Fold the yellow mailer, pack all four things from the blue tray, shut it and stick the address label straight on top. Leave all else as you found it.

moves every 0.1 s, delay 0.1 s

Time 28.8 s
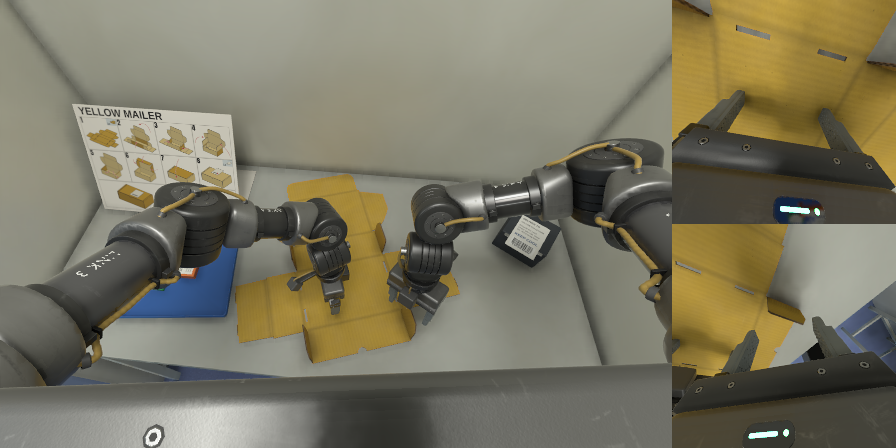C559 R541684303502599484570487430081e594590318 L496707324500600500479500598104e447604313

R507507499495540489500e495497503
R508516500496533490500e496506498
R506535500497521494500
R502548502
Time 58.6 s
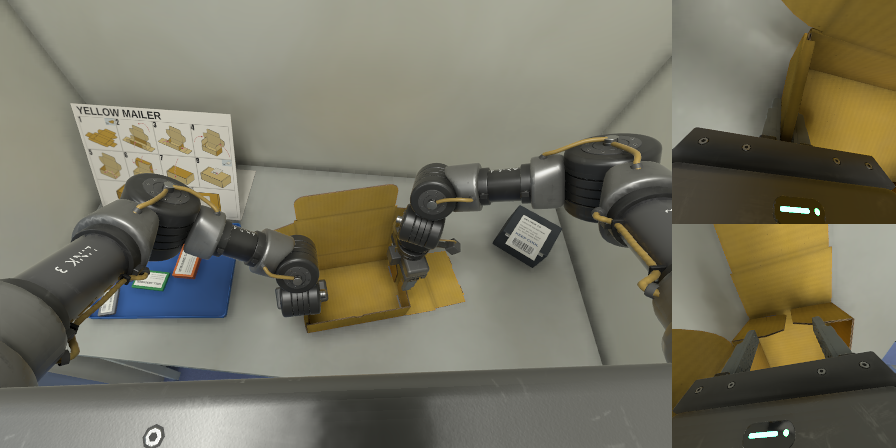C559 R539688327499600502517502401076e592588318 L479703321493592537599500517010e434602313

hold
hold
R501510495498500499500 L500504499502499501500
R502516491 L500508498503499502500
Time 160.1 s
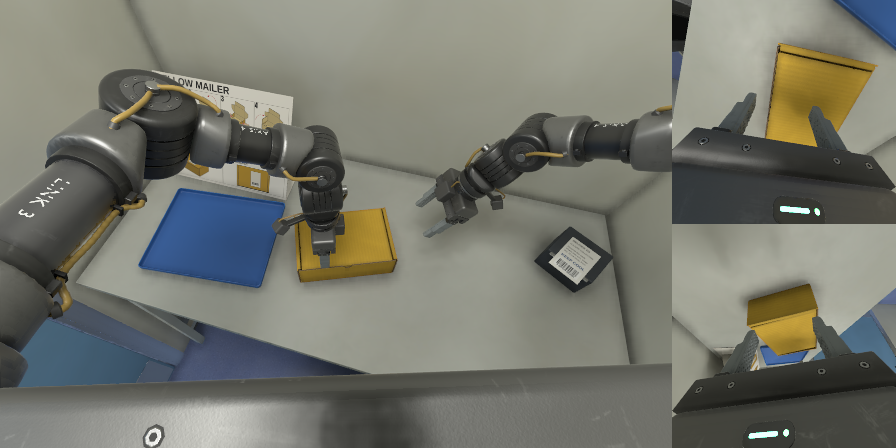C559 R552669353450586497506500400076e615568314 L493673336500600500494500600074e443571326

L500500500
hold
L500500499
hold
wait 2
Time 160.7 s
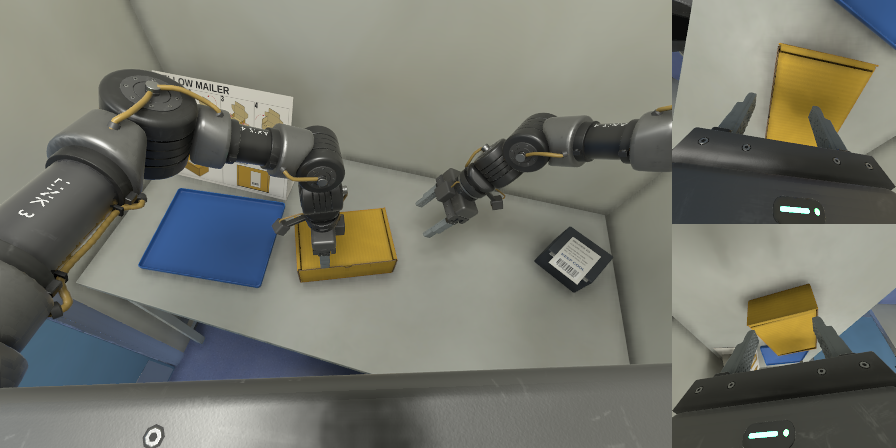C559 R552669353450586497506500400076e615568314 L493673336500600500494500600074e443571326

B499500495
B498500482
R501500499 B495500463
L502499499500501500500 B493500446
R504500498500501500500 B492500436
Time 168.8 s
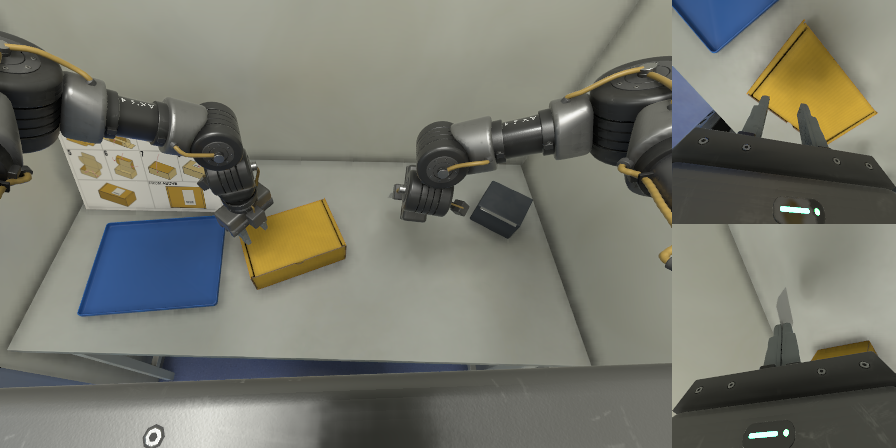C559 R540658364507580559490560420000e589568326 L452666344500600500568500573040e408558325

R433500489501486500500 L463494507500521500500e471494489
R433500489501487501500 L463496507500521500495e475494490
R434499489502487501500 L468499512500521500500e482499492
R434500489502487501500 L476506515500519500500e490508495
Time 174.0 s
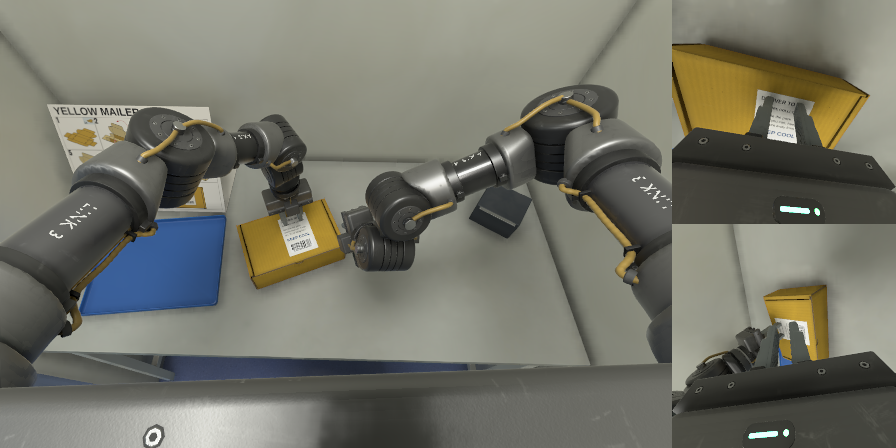C559 R507657341478576561526565428016e575577328 L472687366500600501594500535030e444582324

hold
R499501502
hold
hold
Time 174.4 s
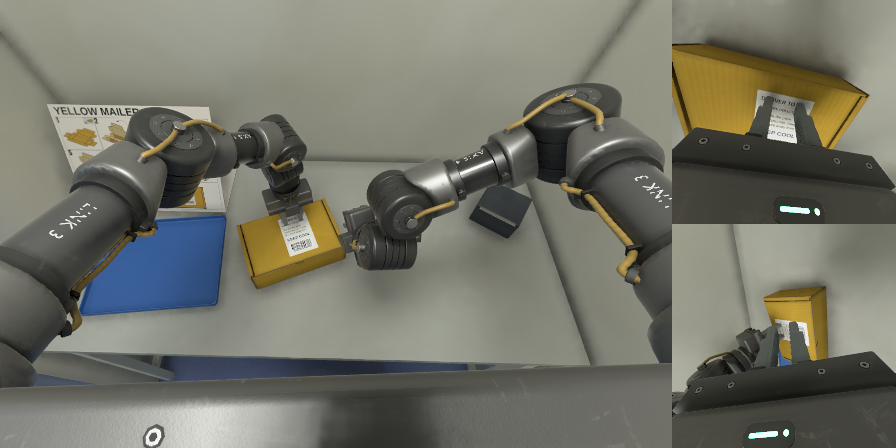C559 R507657341478577560526564428016e575577328 L472687366500600501594500535030e444582324

R500502503
R499502504
hold
hold
hold
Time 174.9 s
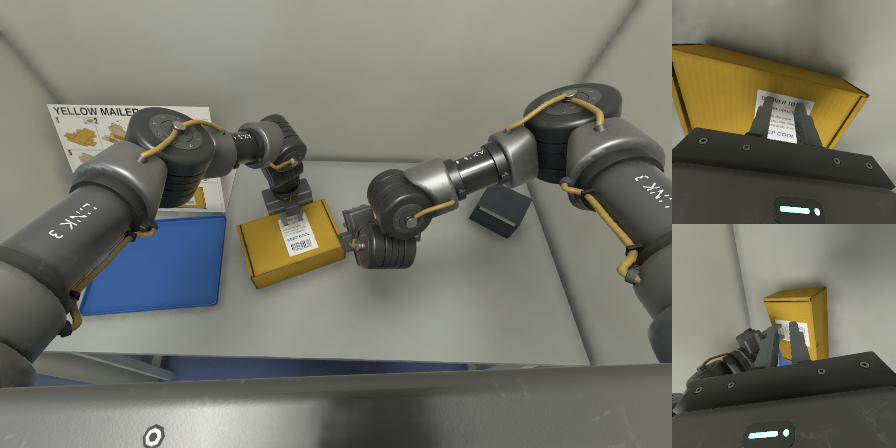C559 R507657341478577560526564428016e575577328 L472687366500600501594500535030e444582324

L499500499
L500494497
L505493485499500500500
L510494473
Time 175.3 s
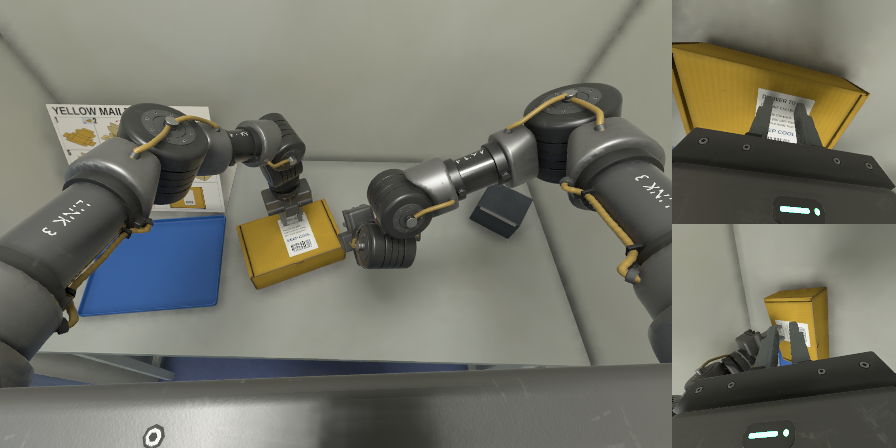C559 R507658341478577560526564428016e576577327 L472686364500600500594500535030e443580323

L509500473
L505504485
L502507494
L501508499
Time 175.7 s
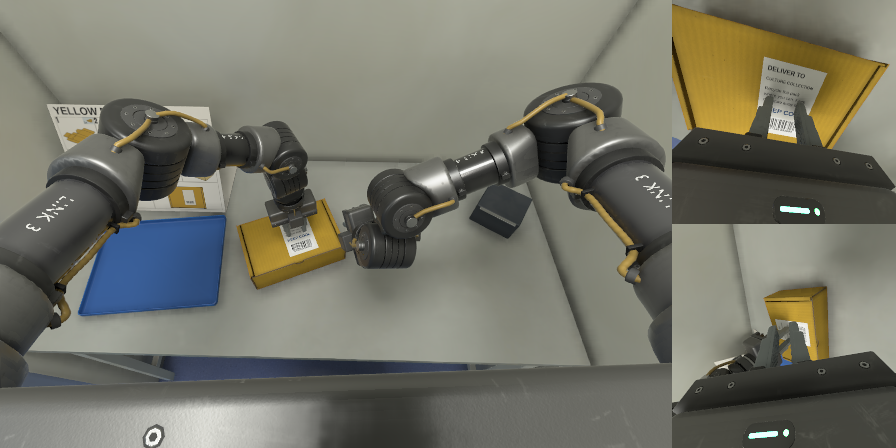C559 R507657341478577560526564428016e576577328 L475686356500600500594500535030e438579325

L500507501
L500505500
hold
hold
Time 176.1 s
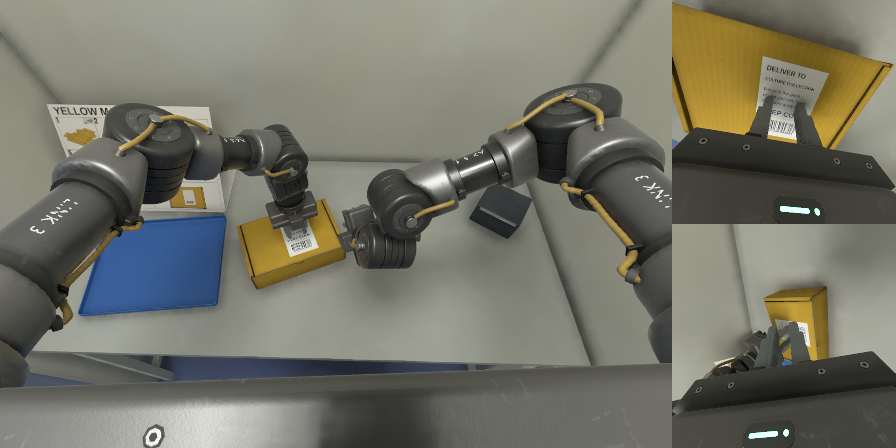C559 R507657341478577560526564428016e576577328 L475688357500600500594500535030e439581325

L500499500
L501493497
L506491485
L510494473e491493502
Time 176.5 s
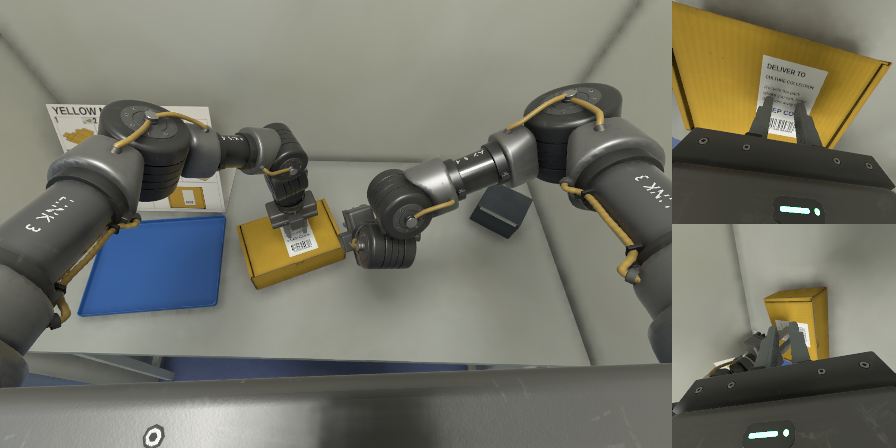C559 R507658341478577560526564428016e576577326 L475686355500600500594500535030e438580324

L509500474
L505505486
L502508496
L501508500
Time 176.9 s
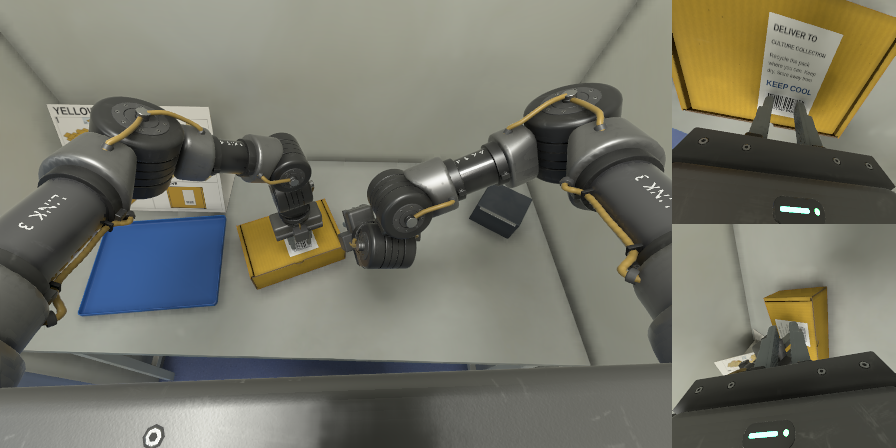C559 R507657341478577560526564428016e576577327 L478687347500600500594500535030e435579325

L500506500
L500505499
hold
hold
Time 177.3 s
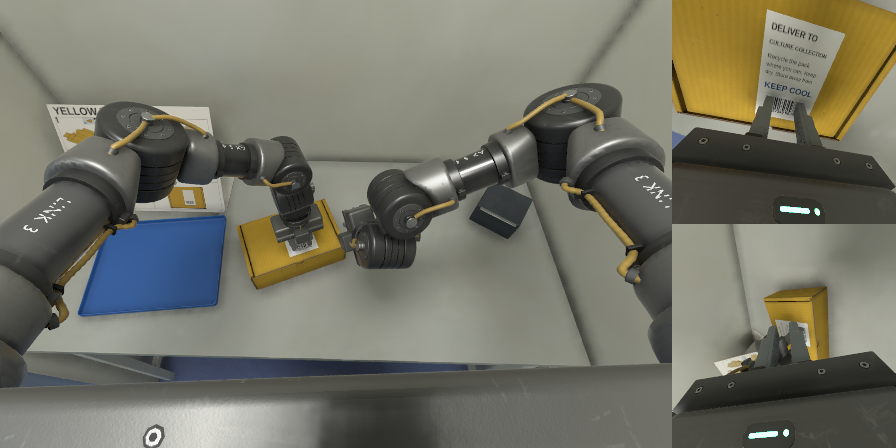C559 R507658341478577560526564428016e576577327 L478688348500600500594500535030e436580325

hold
L499497500
L497488500500500500508
L486474500500500500500
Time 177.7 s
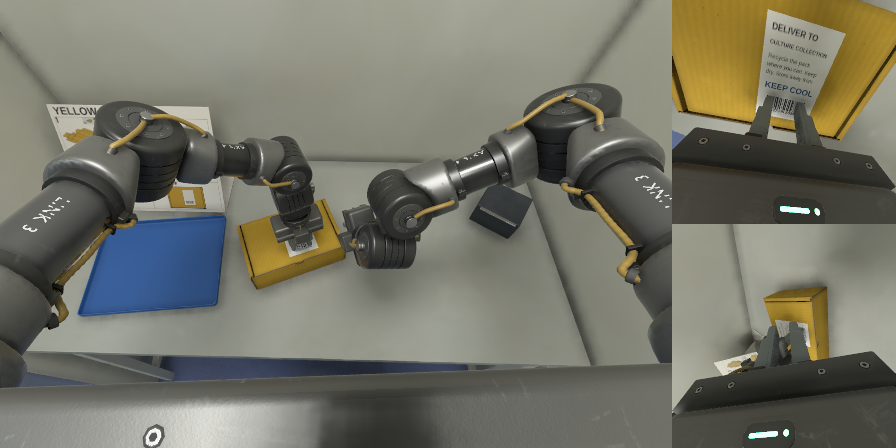C559 R507658341478577560526564428016e576577327 L478687347500600500594500535030e436580324

R500499499500500500540 L473465500500500500527
R500499499500500500540 L459466501
R499500499500500500540 L453473501500500500518
R500500500500500500540 L454479501499500500500
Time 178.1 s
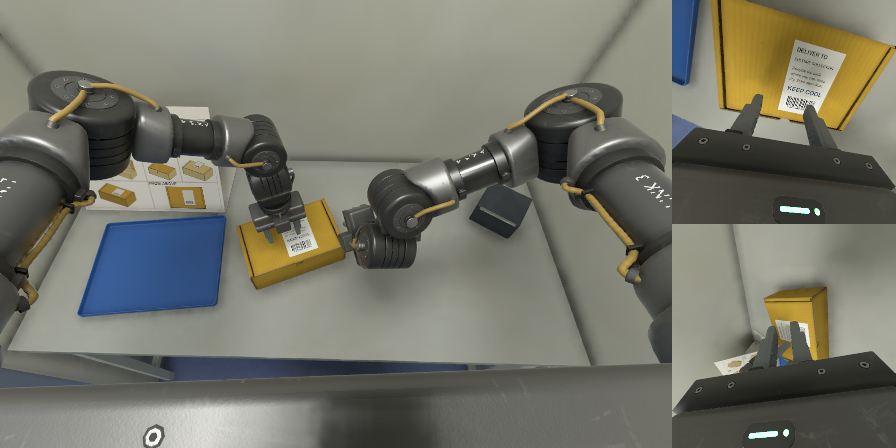C559 R507657341478577560526564428026e576577327 L466675348500600501594500535064e424571326

R500500500500500500527 L463483502e467481496
L479490501
hold
hold
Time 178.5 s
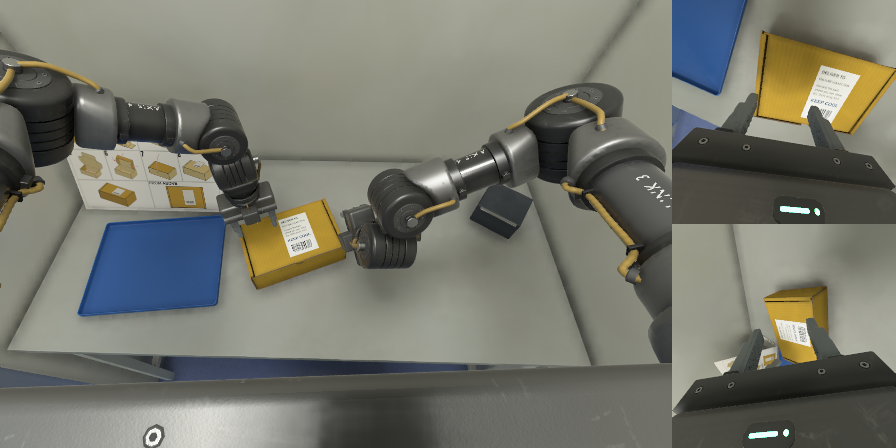C559 R507657341478577560526564428060e576577327 L454669348500600500594500535070e410564325

hold
hold
hold
hold
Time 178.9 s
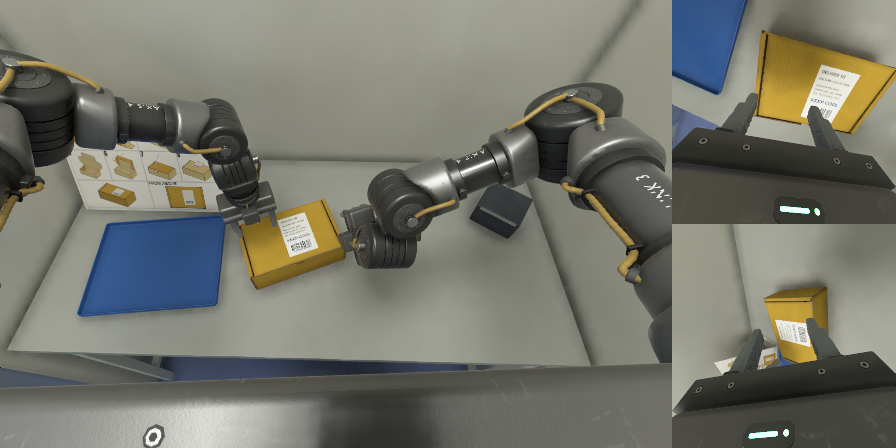C559 R507657341478577560526564428060e576577327 L454669348500600500594500535070e410564325

hold
R500500498
R500499498
hold
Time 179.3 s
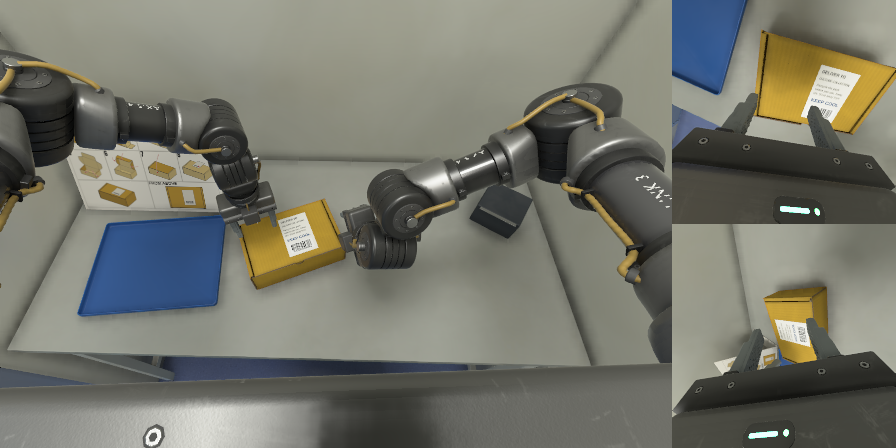C559 R507657340478577560526564428060e576577327 L454669348500600500594500535070e410564325

hold
hold
hold
hold
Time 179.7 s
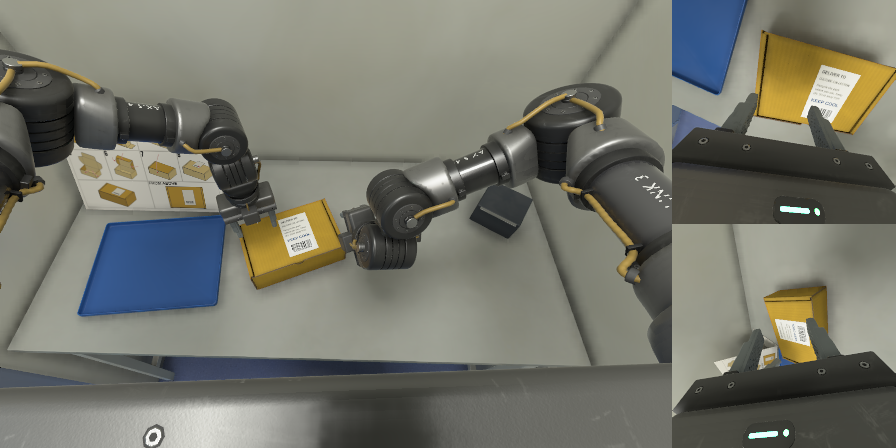C559 R507657340478577560526564428060e576577327 L454669348500600500594500535070e410564325

hold
hold
hold
hold
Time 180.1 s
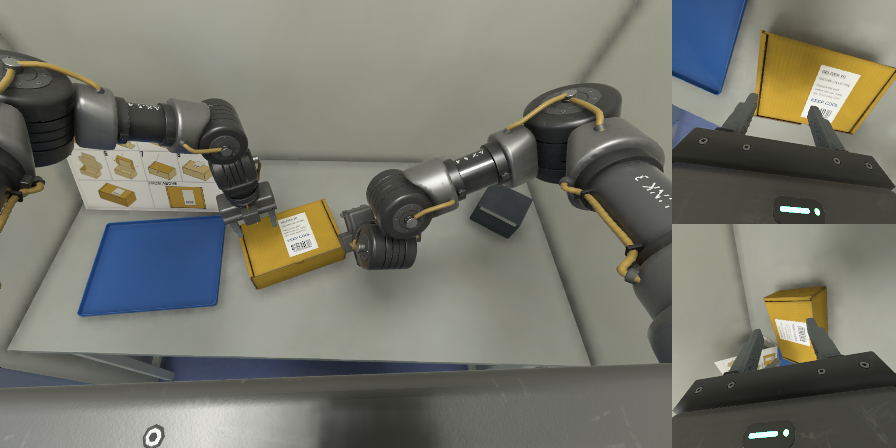C559 R507657340478577560526564428060e575577327 L454669348500600500594500535070e410564325

done
